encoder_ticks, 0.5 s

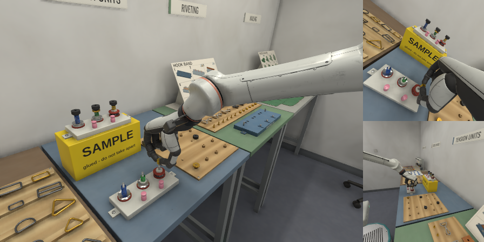R joints 9 0 111 -17 36 5, 635 -80 55, 3 2 -100, 96 -29 3, 0, tips 25 50 154, 26 80 157, 9 63 92, -15 60 82, -31 59 74. Torso joints 334. Camera 369 363 441, 37 -83 -42, -90 -43 5
2148,2048,3307,1857,2459,2100,0,25,50,154,26,80,157,9,63,92,-15,60,82,-31,59,74,334

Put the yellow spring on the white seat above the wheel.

2147,2056,3327,1859,2425,2117,0,25,53,153,27,77,155,9,64,92,-15,60,81,-30,59,74,334
